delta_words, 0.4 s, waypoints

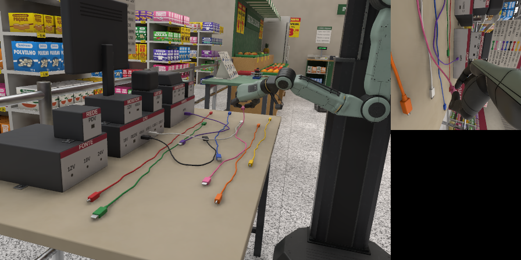R 224 258 1433, -4 60 80, -100 -6 -1, 2, tips 22 41 128, 24 70 131, 8 54 75, -14 52 67. Base. Camera 341, 1 25 97, 100 -4 0

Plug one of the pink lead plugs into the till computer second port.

R left 56 up 15 near 68 ccw 17 close 2t503522488i504479487m500499499r500499500 B500500500
